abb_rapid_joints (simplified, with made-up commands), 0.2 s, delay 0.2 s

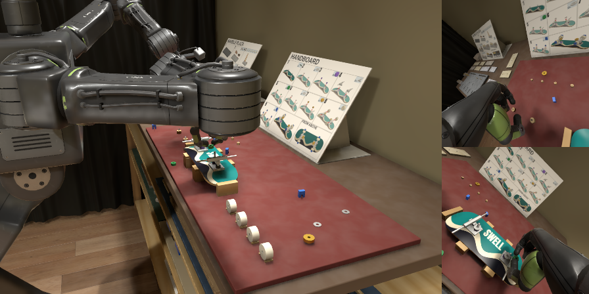R joints 91 35 -91 133 53 -88 89, 391 -59 103, 0 0 -100, 98 17 0, 2, tips 17 33 107, 19 57 108, 7 45 65, -10 42 58, -22 41 53. L joints 129 43 -127 130 77 -90 132, 410 237 137, 1 -1 -100, -63 -77 1, 12, tips 18 -28 107, 18 -66 108, 6 -43 74, -10 -41 66, -21 -39 59. Torso joints 401. Base. Camera 136 -851 425, 31 88 -36, 94 -34 -1
T_ROB_R: MoveAbsJ [90.7,35.5,-90.9,133.3,53.1,-87.9,89.0], v10, fine, tool0;
T_ROB_R: g_MoveTo 2.3;
T_ROB_R: Set_thumb [17.5,33.3,107.0];
T_ROB_R: Set_index [18.7,56.5,108.5];
T_ROB_R: Set_middle [6.7,44.8,65.4];
T_ROB_R: Set_ring [-9.8,42.3,58.1];
T_ROB_R: Set_little [-21.8,41.2,52.9];
T_ROB_L: MoveAbsJ [128.8,42.8,-127.0,129.9,77.3,-89.6,131.6], v10, fine, tool0;
T_ROB_L: g_MoveTo 12.1;
T_ROB_L: Set_thumb [17.6,-27.8,106.5];
T_ROB_L: Set_index [17.9,-66.4,108.0];
T_ROB_L: Set_middle [6.0,-43.5,74.2];
T_ROB_L: Set_ring [-9.6,-40.6,66.4];
T_ROB_L: Set_little [-21.0,-39.1,59.5];
Set_torso [401.4];
Set_base [0.0,0.0,0.0];

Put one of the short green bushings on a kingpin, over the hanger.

T_ROB_R: MoveAbsJ [90.1,30.1,-91.8,130.0,52.4,-92.6,96.4], v150, fine, tool0;
T_ROB_R: g_MoveTo 0.0;
T_ROB_R: Set_thumb [17.5,36.9,105.0];
T_ROB_R: Set_index [18.7,53.6,106.5];
T_ROB_R: Set_middle [6.7,43.7,66.3];
T_ROB_R: Set_ring [-9.8,41.3,59.4];
T_ROB_R: Set_little [-20.8,40.2,53.8];
T_ROB_L: MoveAbsJ [127.4,48.2,-126.7,131.1,72.2,-89.5,125.3], v150, fine, tool0;
T_ROB_L: Set_thumb [17.5,-27.7,106.5];
T_ROB_L: Set_middle [6.5,-43.9,74.1];
T_ROB_L: Set_ring [-9.6,-40.6,66.5];
T_ROB_L: Set_little [-21.6,-38.8,59.5];
Set_base [0.1,0.0,0.0];
